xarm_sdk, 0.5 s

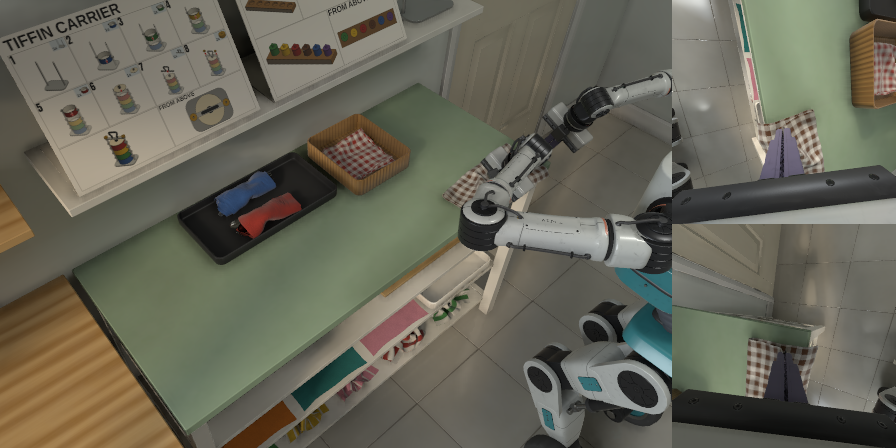R 519 -108 829, 40 3 -91, -91 -6 -40, 2. L 488 168 836, 41 3 -91, 91 6 41, 2. Base. Camera -160 1140 1942, 54 -41 -74, -60 -80 0
right.set_servo_cartesian([519.5, -107.6, 828.5, -156.2, 0.0, -86.1])
right.set_gripper_position(11)
left.set_servo_cartesian([487.8, 168.3, 835.7, 156.0, -0.1, 93.8])
left.set_gripper_position(14)
base.move(0.0, 0.0, 0.0)

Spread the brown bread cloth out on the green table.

right.set_servo_cartesian([502.3, -108.5, 814.6, -157.3, -0.1, -86.0])
right.set_gripper_position(6)
left.set_servo_cartesian([468.0, 168.1, 817.5, 157.5, 0.1, 93.8])
left.set_gripper_position(0)
base.move(-0.1, 0.0, 0.0)
